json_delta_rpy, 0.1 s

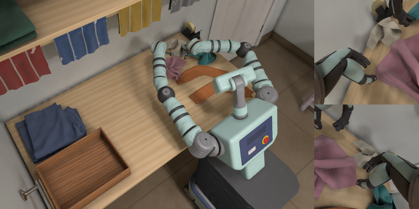R 710 -127 864, 5 -2 -100, 93 -36 6, 32, tips 13 17 105, 18 61 105, 4 61 105. L 797 -1 863, 5 -3 -100, -82 58 -5, 32, tips 12 -17 104, 18 -61 106, 3 -62 106. Base. Camera -118 731 2052, 44 -35 -83, -60 -80 2

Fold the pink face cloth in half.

{}
